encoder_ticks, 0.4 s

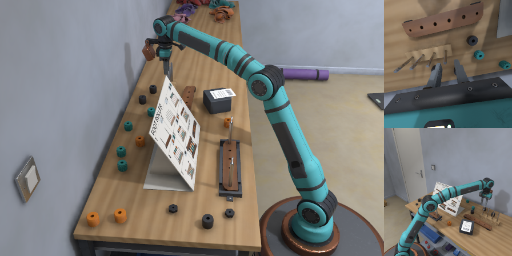R joints 16 28 55 0 98 -33, 887 -232 1030, -1 1 -100, -30 95 1, 30. Base. Camera 164 1198 1824, 31 -75 -58, -92 -38 0
2228,2364,2673,2052,3158,1670,30,0,0,2048

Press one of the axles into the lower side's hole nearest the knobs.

2231,2373,2663,2051,3152,1664,30,0,0,2048
